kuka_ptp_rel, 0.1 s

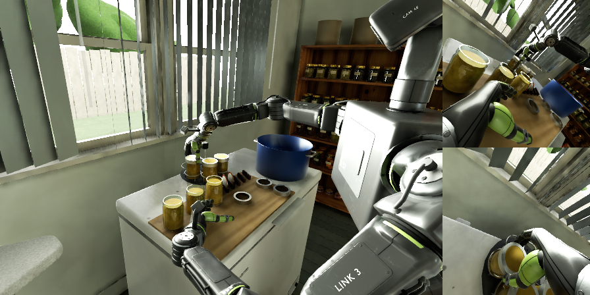R joints 88 48 -100 73 55 -68 78, 625 -401 107, -1 -1 -100, 74 -67 0, 65, tips 16 6 125, 24 86 126, 6 86 126, -10 43 56, -22 42 51. L joints 40 21 -60 73 128 -48 -9, 431 -87 70, -61 -76 -21, -78 62 0, 90, tips 15 6 125, 21 -99 126, 4 -100 125, -12 -100 122, -27 -97 106. Torso joints 464. Base. Camera 309 562 527, 18 -92 -34, -98 -20 4

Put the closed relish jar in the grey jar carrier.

R: PTP_REL {A1 -0.29, A2 -0.09, A3 0.02, A4 -0.17, A5 -0.15, A6 0.23, A7 0.11}
R: GRIP(50.8)
R: SET_thumb({thumb_x 0.1, thumb_y -7.6, thumb_z 0.5})
R: SET_index({index_x 0.5, index_y 2.7, index_z 0.0})
R: SET_middle({middle_x 0.0, middle_y 4.1, middle_z 1.1})
L: GRIP(90.7)
